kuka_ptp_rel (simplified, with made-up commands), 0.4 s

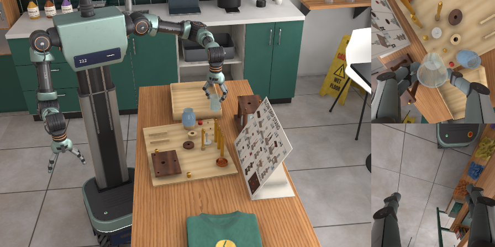R joints 10 8 104 9 -114 -88, 457 -274 116, 0 0 -100, 0 100 0, 126, tips 0 -75 146, 12 74 147, -12 74 147. L joints -2 74 105 74 -92 57, 411 496 235, -1 -1 -100, -73 -69 1, 47, tips 0 32 145, 12 -32 146, -12 -32 146. Torso joints 809. Base. Camera 1953 -313 1230, -77 32 -55, 41 91 -4

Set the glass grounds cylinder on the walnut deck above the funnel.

L: PTP_REL {A1 8.74, A2 0.97, A3 -15.03, A4 0.79, A5 -5.15, A6 -18.79}
L: GRIP(32.4)
